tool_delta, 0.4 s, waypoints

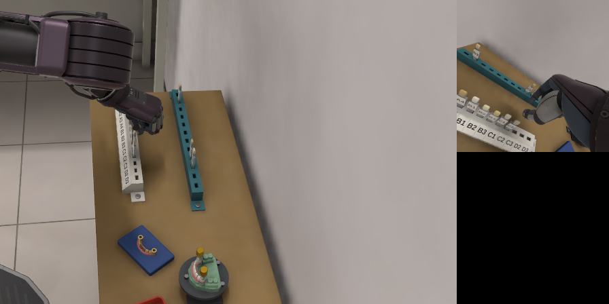R -65 804 859, 9 99 6, 99 -9 7, 6, tips 13 26 104, 13 53 105, 6 36 60, -9 34 55, -18 33 48. Base. Camera 908, 8 70 71, 99 -12 0

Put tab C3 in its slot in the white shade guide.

R499585519499496493501t500500500i499500500m499500501r500500501l500500501 B500500500
